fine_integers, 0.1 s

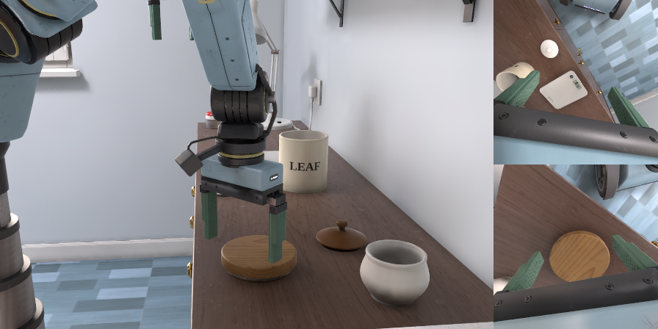R 176 -462 857, 0 0 -100, -1 100 0, 110. L 415 -74 1143, 0 0 -100, 0 100 0, 110. Camera -302 -869 1147, 74 61 -27, 64 -77 0
17606,-46216,85689,-116,31404,72,11000,41514,-7375,114300,-27,31413,-6,11000

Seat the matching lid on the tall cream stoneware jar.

17806,-46307,83389,-101,31417,88,11000,41537,-7422,114276,-24,31416,1,11000
